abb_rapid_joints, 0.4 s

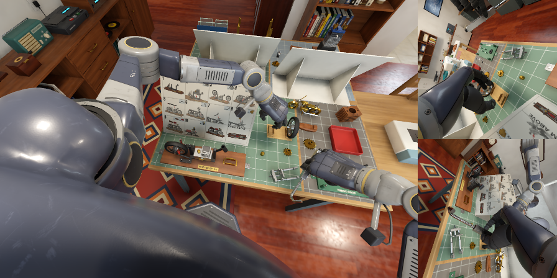R joints 86 39 -82 124 75 -83 -64, 363 -170 224, 36 6 -93, 7 99 9, 3, tips 15 34 124, 16 59 125, 7 45 63, -10 43 56, -22 41 51. L joints 28 79 -100 80 100 -41 -58, 520 -9 174, 31 -2 -95, 11 99 2, 34, tips 15 -22 124, 24 -71 126, 6 -71 125, -10 -40 66, -22 -39 60. Torso joints 711. Base. Head 29 62. Camera 79 20 707, 42 24 -88, 48 -88 0
T_ROB_R: MoveAbsJ [85.7,38.9,-82.5,124.2,74.6,-83.3,-63.5], vmax, fine, tool0;
T_ROB_R: g_MoveTo 3.0;
T_ROB_R: Set_thumb [15.5,33.9,124.0];
T_ROB_R: Set_index [15.7,59.1,125.2];
T_ROB_R: Set_middle [6.8,44.7,62.8];
T_ROB_R: Set_ring [-10.3,42.7,55.8];
T_ROB_R: Set_little [-21.7,41.3,51.1];
T_ROB_L: MoveAbsJ [27.9,79.3,-100.3,80.2,100.1,-41.5,-58.2], vmax, fine, tool0;
T_ROB_L: g_MoveTo 33.7;
T_ROB_L: Set_thumb [14.9,-22.4,124.4];
T_ROB_L: Set_index [23.9,-71.3,125.5];
T_ROB_L: Set_middle [5.8,-70.8,125.3];
T_ROB_L: Set_ring [-10.1,-40.4,65.9];
T_ROB_L: Set_little [-21.6,-38.6,59.7];
Set_torso [711.1];
Set_base [0.0,0.0,0.0];
Set_head [28.9,61.6];

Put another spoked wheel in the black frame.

T_ROB_R: MoveAbsJ [85.2,39.2,-81.9,124.4,74.9,-83.4,-63.0], vmax, fine, tool0;
T_ROB_R: g_MoveTo 0.0;
T_ROB_R: Set_thumb [17.9,52.8,117.0];
T_ROB_R: Set_index [18.7,40.1,117.2];
T_ROB_R: Set_middle [6.8,44.8,62.8];
T_ROB_R: Set_ring [-10.6,42.2,56.2];
T_ROB_R: Set_little [-21.3,41.3,51.1];
T_ROB_L: MoveAbsJ [9.4,83.6,-104.5,66.8,84.1,-32.7,-25.0], vmax, fine, tool0;
T_ROB_L: g_MoveTo 33.9;
T_ROB_L: Set_thumb [15.2,-22.4,124.3];
T_ROB_L: Set_middle [5.8,-70.7,125.3];
T_ROB_L: Set_ring [-10.1,-40.4,66.1];
T_ROB_L: Set_little [-21.3,-38.6,59.7];
Set_torso [708.8];
Set_base [0.0,-0.1,0.0];
